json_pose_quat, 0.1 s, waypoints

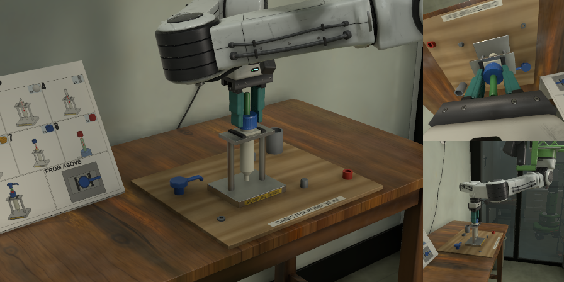R 744 46 175, 0 0 -100, -1 100 0, 40. Base. Camera -343 849 663, 78 -51 -37, -55 -83 -1
{"arm": {"position": [0.744, 0.046, 0.175], "rotation": [0.002, -0.004, 1.000, 0.001], "gripper": 0.040}, "base": [0.000, 0.000, 0.000]}

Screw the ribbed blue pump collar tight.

{"arm": {"position": [0.744, 0.046, 0.173], "rotation": [0.002, 0.425, 0.905, 0.000], "gripper": 0.030}, "base": [0.000, 0.001, 0.000]}
